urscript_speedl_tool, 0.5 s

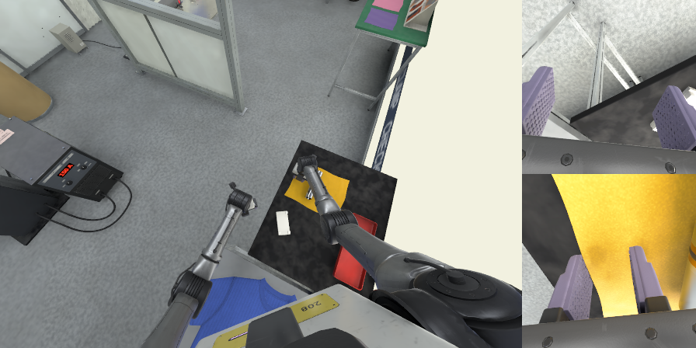R 216 920 340, 0 100 -1, 88 0 -47, 38. L -80 838 149, 0 100 0, 95 0 31, 94. Base. Camera 955, 0 93 36, 100 0 0

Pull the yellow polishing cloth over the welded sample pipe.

speedl(in_tool([0.001, 0.000, 0.035, 0.00, 0.00, 0.00]), a=5) # right
rq_move(157) # right
speedl(in_tool([0.000, 0.000, 0.000, 0.00, 0.00, 0.00]), a=5) # left
rq_move(0) # left
set_base([0.000, 0.000, 0.000])
